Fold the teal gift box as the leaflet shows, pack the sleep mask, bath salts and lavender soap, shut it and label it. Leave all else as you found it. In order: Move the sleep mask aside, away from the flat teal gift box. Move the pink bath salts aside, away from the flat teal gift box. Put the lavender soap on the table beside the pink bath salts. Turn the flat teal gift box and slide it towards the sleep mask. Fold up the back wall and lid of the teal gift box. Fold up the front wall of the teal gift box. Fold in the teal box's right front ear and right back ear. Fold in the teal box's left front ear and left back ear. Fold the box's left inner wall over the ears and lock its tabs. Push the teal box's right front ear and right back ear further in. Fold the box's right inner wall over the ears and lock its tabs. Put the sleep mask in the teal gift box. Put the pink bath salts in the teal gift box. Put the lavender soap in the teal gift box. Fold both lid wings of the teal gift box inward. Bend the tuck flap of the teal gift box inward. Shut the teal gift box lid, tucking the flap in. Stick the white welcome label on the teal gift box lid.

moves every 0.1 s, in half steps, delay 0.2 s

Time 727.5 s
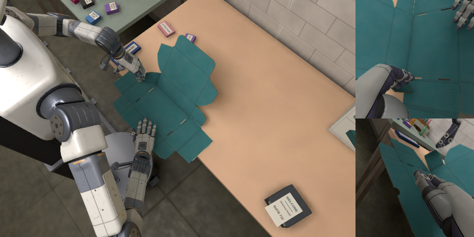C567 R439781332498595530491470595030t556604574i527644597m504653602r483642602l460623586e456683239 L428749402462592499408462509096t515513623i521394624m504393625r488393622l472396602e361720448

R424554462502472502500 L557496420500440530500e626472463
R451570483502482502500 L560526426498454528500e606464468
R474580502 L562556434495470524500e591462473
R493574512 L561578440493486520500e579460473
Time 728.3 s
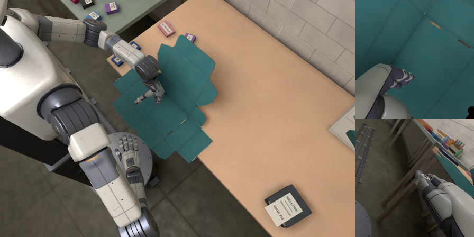C567 R422802324490595530469469590030t556604574i527644597m504653602r483642602l460623586e458697248 L449758374440575472433433467096t515512623i521394624m504393625r488393622l472396602e397711434

R542492538 L504540498e502504492
R530486526 L500526500
R517474517l500500499 L496520500
R513458513500498498500 L494520498i501497499m500496500
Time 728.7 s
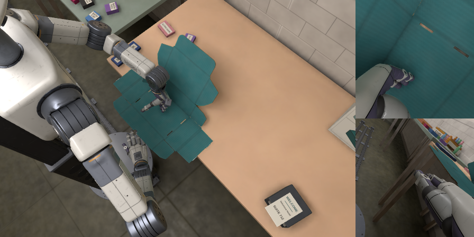C567 R430803331490595529469469590030t556604574i527644597m504653602r483642602l460623586e463699252 L453769371438572470435431468096t515512623i520396625m504396625r488393622l472396602e401710430

R517446515500498496500 Li502496499
R525440519501496488500 Li502494498m501494500r500498499
R535444524505494478500l500499501 Lm501493499
R546454527506492468500 Li503491497m501491499r500496498
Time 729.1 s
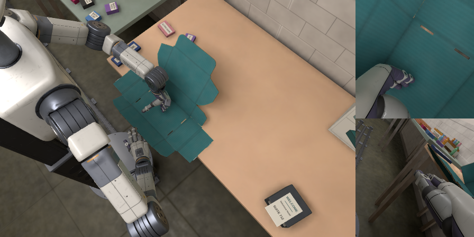C567 R432796333492595530468469589030t556604574i527644597m504653602r483642602l461622585e465695251 L453770371440574470433433467096t515512623i520399626m503398626r487395622l472396602e401710430

R556470531504492462500 Lm501490499
R560482533502492460500l496504496 Li503490497m501490499r500497499
R560490533502492462500l495506495 Li503490496m501490499
R556498531502492466500l493506494 Lm501489499
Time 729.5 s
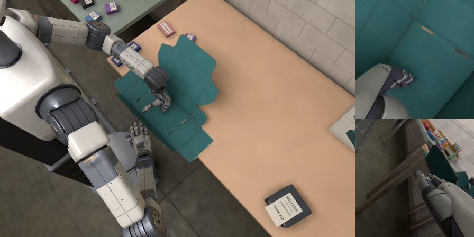C567 R440788338508594532458474587030t556604574i527644597m504653602r483642601l465617591e463690247 L453770371440575470433433467096t515512623i520398625m504397626r487393621l472396602e401710430

R552504525500494472500l492504495 Li503489496
R543508521499496478500l493503495 Li503489496m501488499r500499500
R539510518497498482500r498503496l492504494 Lm501488498
R535514516495500486500l493502495 Li503489496m501487498r500500501
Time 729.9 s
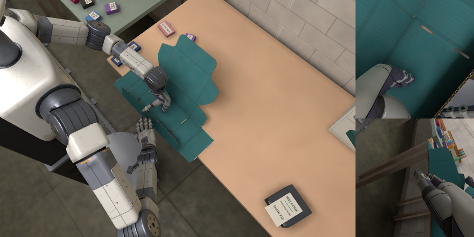C567 R451787343529589534447485583030t556604574i527644597m504653602r485643600l464623586e460694246 L453769371440575471433434467096t515512623i521397625m504397625r488392621l472396602e401710430

R529514512495502490500r495501497l496501497 Lr500501501
R520510507r492500498l502498502 Li503489496m501487498r500502501
R514506501494504498500r494497502l504498503
R508504494490508505500m498497503r493496502 Lm502487498r500501500
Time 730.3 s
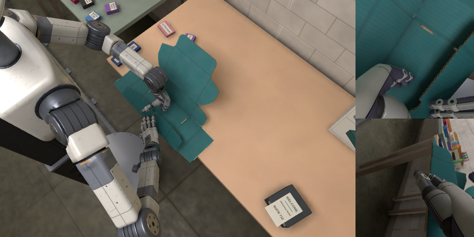C567 R456787345536586536443490582030t556604574i527644597m506655600r489646597l456625582e460695247 L453769371440575471433434467096t515512623i521395624m504395625r488392621l472396602e401710430

R505500486490508507500r492499499 Lm502487497
R503498480490510509500m498497504r491498500l500500501 Lm502486497
R503498476493510510500r491498501l500499501 Li501491496
R498498474493510514500m499498502r491497502 Li500492496
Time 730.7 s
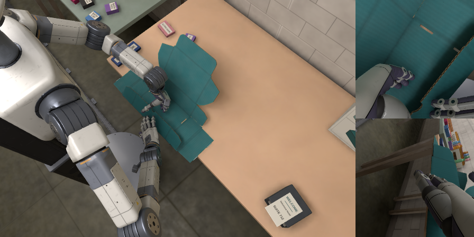C567 R456787344535588533444491582030t556604574i527644597m504654601r486647594l460624584e461693246 L453769371441575471433434467096t515512623i523394624m504395626r488393622l472396602e401710431

R500498472493510516500m501500500r493497503 Lm502485497
R500498470493510518500m501501498r495497503 Li499495498
R502498470493510518500r497497504l499499501 Li499498500
R500500470493508518500 Li499501501m503484497
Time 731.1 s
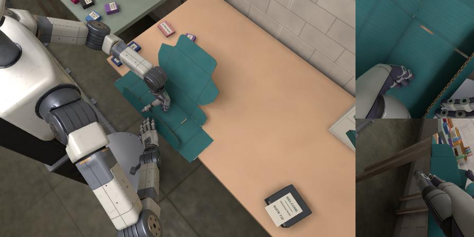C567 R454786339530591529448490585029t556604574i527644597m504652604r478646594l461624584e462689245 L453769371441575471433434467096t515512623i523393623m504396625r488393622l472396602e401710431

R500500474493508516500r498497504 Li499503501m503483496
R503502480495506512500
R503502486494506508500r500499501l498499502 Li498503501m503482496
Rr501499502 Li498506502
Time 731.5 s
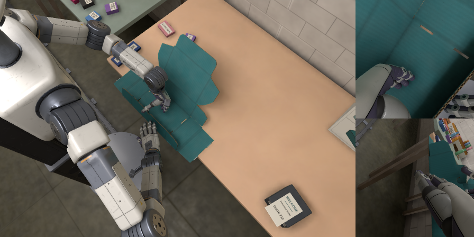C567 R453785334521595525452488587029t556604574i527644597m504653602r476644597l461623584e466684245 L453769371441575471433434467096t515512623i522395624m504396626r488393622l472396602e401710430

Rr502499501l498498503 Li498506502m502481496
Rr505501500 Li500501501m502480496
Rr505502499l498496504 Li501495499m502479496
Rl499495505 Li501494498r500499500
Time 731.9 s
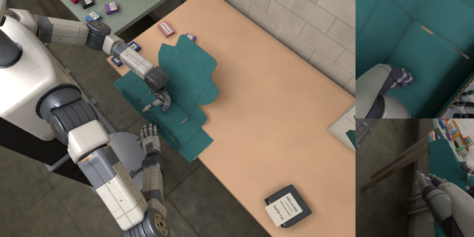C567 R453785332519596522455488588029t556604574i527644597m504653602r477643599l460624584e467682245 L453770371440575471433434467096t515512623i520400626m505397625r488394622l472396602e401710430

L490520499498500504500m501478495
Rr501500500l498499501 L488520497500500500500i500496499
L486524497504500492500i500496499m501477495
L482526495505500486500
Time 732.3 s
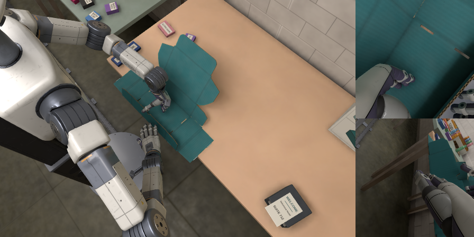C567 R453785332519596523455488588029t556604574i527644597m504653602r482645598l461621587e467682245 L453770371441575471433434467096t515512623i521398625m505396625r488393622l472396602e401710430

L482530495509500479500m501477495
R502502502500500502500l498500500 L480530495511502477500i500498499m501476494
L482530495509502481500
Rl498500499 L484528497505500486500
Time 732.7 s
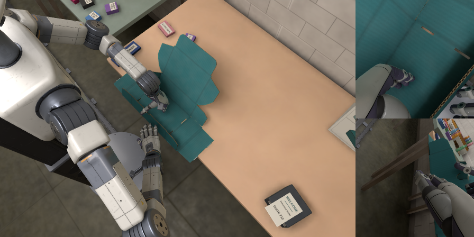C567 R453785332519596522455488588029t556604574i527644597m504653602r483645598l460622587e467682245 L452771370451584476425446462096t515512623i521395625m504396625r488393622l472396602e398712432

Rl498501498 L490526499502500492500i500497499
L494524500500500498500m501478495
R502502500498502502500
R502502498498502504500l498502497 L498522504
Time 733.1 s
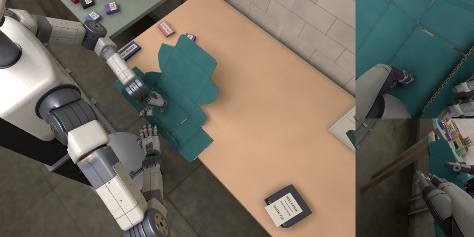C567 R453785332518596523454488588029t556604574i527644597m504653602r483645598l460621588e467682245 L450773369466592483417462459096t515512623i521396625m504394624r488393622l472396602e395714434

R495502490496504508500l498502496
R489502483495506512500l498502496
R480502473493508518500l498502496 Lm501479496
R478500467491508521500l499502495
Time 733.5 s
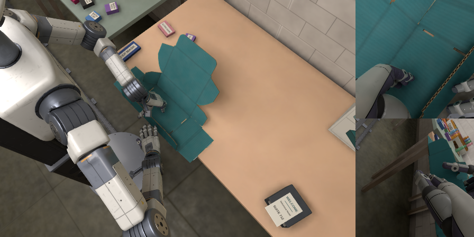C567 R452785331517596522455487589029t556604574i527644597m504653602r483645598l460621587e468682245 L449773369467593484417463458096t515512623i521395624m504394625r488393622l472396602e395714434

R490496459491508521500l501502497 Lm501480496
R507494449493506518500l501502498
R530492438493504514500
R546490431493504510500
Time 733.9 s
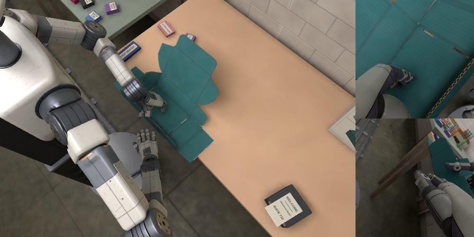C567 R448784323505599516462487592029t556604574i527644597m504653602r483645598l460622587e472675246 L449773369467593484417463458096t515513623i521395624m504394625r488393622l472396602e395714434

R552488429492504506500l500501498
R550490433494504506500
R543492445496502506500
R532496462496500504500l500501499 Lt500499501
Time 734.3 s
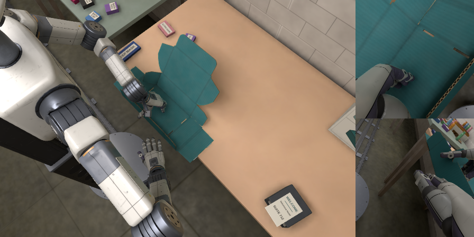C567 R454782311499599512466488593029t556604574i527644597m504653602r483645598l460623585e477665248 L450773369467593484417463458096t515513623i521395624m504394625r488393622l472396602e394714434

R519498481 Lm502480496
Rl500502498
Rl500502498 Lt500498501
hold
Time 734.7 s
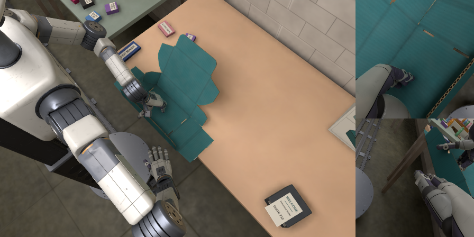C567 R460780303497599510466489594029t556604574i527644597m504653602r483645598l460623585e479659248 L450773369467593484417463458096t515513623i521395624m504394625r488393622l472396602e394714434

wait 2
Rl500499501
R506504502 Lm502481496
R508504502l500499501
Lt499498501
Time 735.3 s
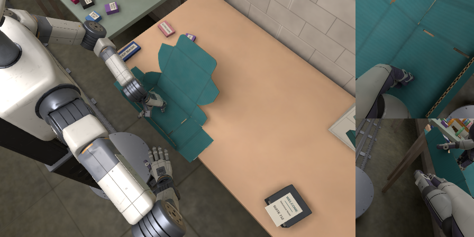C567 R460780303497599510466490594029t556604574i527644597m504653602r483645598l460624584e479660248 L449773369467593484417463458096t515513623i521395624m504394625r488393622l472396602e394714434

R506502502
hold
hold
L498520502
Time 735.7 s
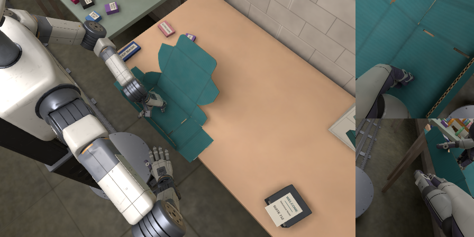C567 R461781303497599510466490594029t556604574i527644597m504653602r483645598l460623585e478660248 L449773369467593484417463458096t515512623i521395624m504394625r488393622l472396602e394714434

L498520500
L498520498
L498518494494498508500
L496518492t501500500
L497518490494498508500
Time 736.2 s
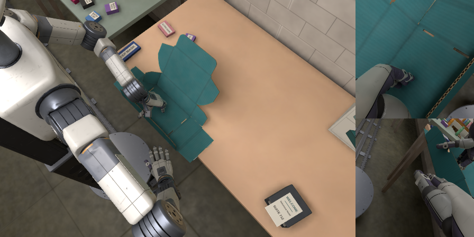C567 R461781303497599510466490594029t556604574i527644597m504653602r483645598l460623585e478660248 L449773369467593484417463458096t514511623i521395624m504394625r488393622l472396602e395714433

L497518490m503484497
L498518492494500508500m504485498
L498518496m505488498
Lm506489499
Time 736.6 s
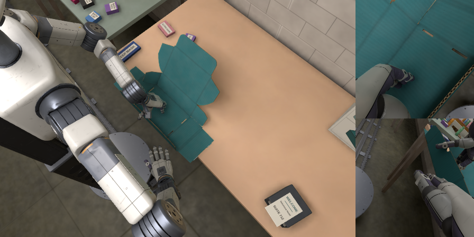C567 R461781303497599510466490594029t556604574i527644597m504653602r483645598l460623585e478660248 L449773367468593483418464456096t515512623i521395624m502389624r488393622l472396602e395715432

Lm507490499
Lm507491499
Lm508492499
R510502503 Lt499500500m508493499
R520502507500496502500 Lm508494499
R539502514500494502500 Lt499499500m508495499
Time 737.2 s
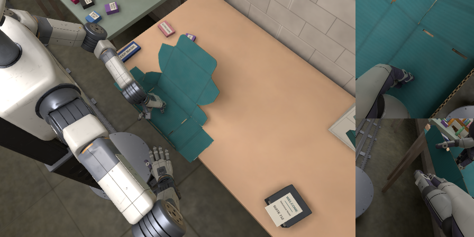C567 R461781303497599510466490594029t556604574i527644597m504653602r483645598l460623585e478660248 L449773367468593484418464455096t516512623i521395624m502389625r488393622l472396602e395715431

R559502521500492500500
R572502530500492500500 Lt499498501m508496500
R576502538 Lt499498501m508497501
R571502546 Lt499497501
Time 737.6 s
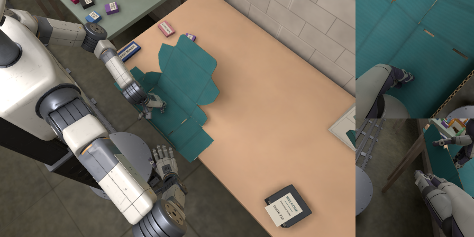C567 R467781306496599510463489592029t556604574i527644597m504653602r483645598l460623585e479661248 L449773368468593484419464455096t515512623i521395624m503390624r488393622l472396602e395715431

R563502554 Lm508498501
R548502559500498500500r498501499
R530502564500496500500m499499501 Lt500499500m508499501
R514502561500494500500m498500501
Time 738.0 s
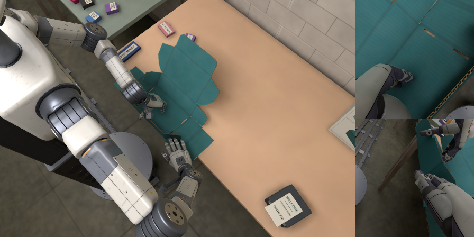C567 R480781314496599510461490591029t556604574i527644597m506653602r484645598l460623585e479666250 L449773368468593484419464455096t515511623i521395624m503391625r488393622l472396602e395715431

R497502554500492502500r500499500 Lm508499501
R492502541500492502500m499502499 Lm508500501
R495502522i500500499m500501498 Lt500499500
R504502504500498500500i501500500 Lm507500501
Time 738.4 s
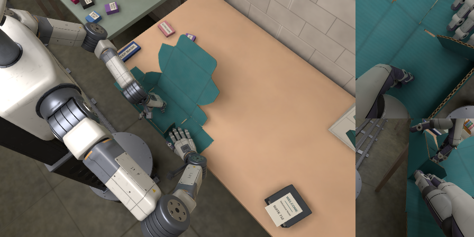C567 R483781326496599510457489590028t556604574i526643598m504652604r483645598l460623585e480673253 L450773368468593484419464454096t515510623i521395624m504391625r488393622l472396602e395715431

R515500487i501501498 Lm506500501
R523502479m500499500 Lm505500501
R525502475m500499500 Lm504501502
R525502475500498500500m500504495 Lt500498500
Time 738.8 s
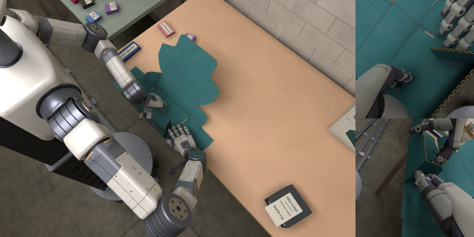C567 R484781328495599510455489589028t556604574i526643598m504651606r483644597l460623585e481675254 L450773367468593484418464455096t515510623i521395624m507392625r488393622l472396602e395715431

R526502472i501501499
R530500470500496500500
R536500470498494500500i500500501 Lm500500502
R549494475496492498500m500499500 Lm499500502
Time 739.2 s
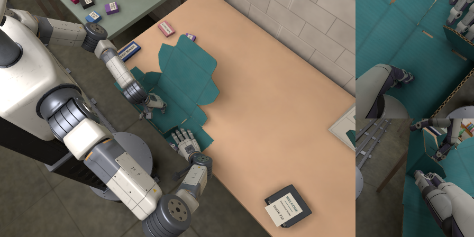C567 R488781323495599510454489588028t556604574i527644596m504650607r483644597l460623585e481673253 L450773367468593483418464456096t515509623i521395624m508393625r488393622l472396602e395715431

R565486486494490496500 Lt500499501
R582474499490486493500m500504495 Lt500499500m500500501
R599466508485484491500 Lm500500501
R599468516485484491500 Lm499500501
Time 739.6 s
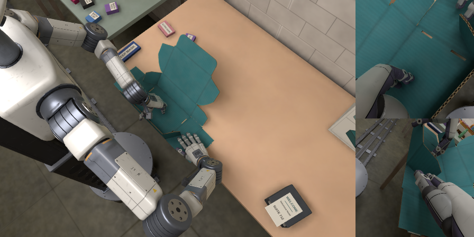C567 R497779318496600507450491586027t556604574i527644597m504648609r483644597l460623585e481673254 L450773367468593483418464456096t515509623i521395624m507394625r488393622l472396602e395715431

R591478523488486493500
R580494537490490495500m500499500 Lm498500501
R577510556492492494500 Lm498500501
R578524572494492494500m500503495 Lm497500501
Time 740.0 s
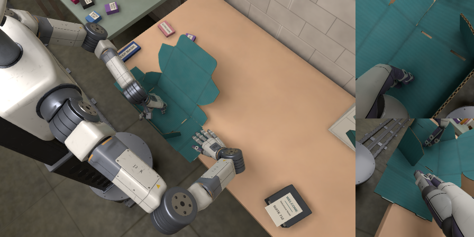C567 R515773320501600499441502580028t556604574i527644597m504651605r483644597l460623585e485677259 L450773367468593483418464457096t516508623i521395624m507394625r488393622l472396602e395715431

R583530581494492494500
R575528576494494496500 Lm497500502
R558522563496496496500 Lm497500502
R527516549498496498500 Lm497500502
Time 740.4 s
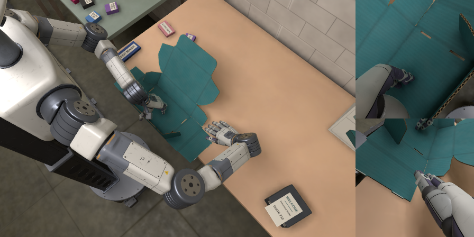C567 R531777332505600494436507577028t556604574i527644597m504649607r483644597l460623585e491689276 L450773367468593483417463457096t516508623i521395624m506393625r488393622l472396602e395715431

R490510543502498500500m500499500 Lm496500502
R458506539508500506500m500503496
R434504530513502509500
R426502510515504511500
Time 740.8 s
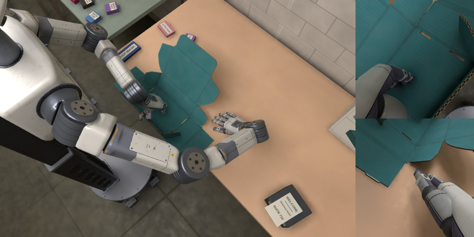C567 R536780344505600494434508575027t556604574i527644597m504648608r483644597l460623585e494694290 L450773366468593483417463457096t516508623i521395624m505393625r488393622l472396602e395715431

R425500486515506513500
R426498466515510513500i500499501
R428494462513514509500 Lm496500501
R428492468508516506500
